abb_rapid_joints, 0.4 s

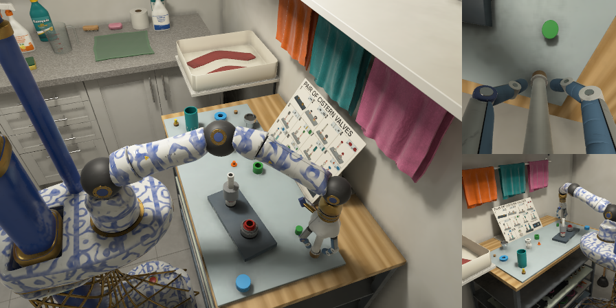R joints 4 70 -49 55 48 72 -33, 624 -253 915, 0 -1 -100, 98 -20 0, 39, tips 0 -28 147, 24 14 146, -24 14 146. Torso joints 586. Base. Camera 200 -675 1815, 23 68 -70, 95 -32 0
MoveAbsJ [3.8,69.6,-49.2,55.2,47.6,72.1,-33.1], vmax, fine, tool0;
g_MoveTo 38.8;
Set_thumb [0.0,-27.6,146.7];
Set_index [23.5,13.6,146.3];
Set_middle [-23.5,13.8,146.3];
Set_torso [585.7];
Set_base [0.0,0.0,0.0];

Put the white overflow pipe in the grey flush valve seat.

g_MoveTo 28.3;
Set_thumb [0.0,-21.0,146.7];
Set_index [19.5,11.6,146.3];
Set_middle [-19.5,11.9,146.3];
Set_base [0.0,-0.1,0.0];
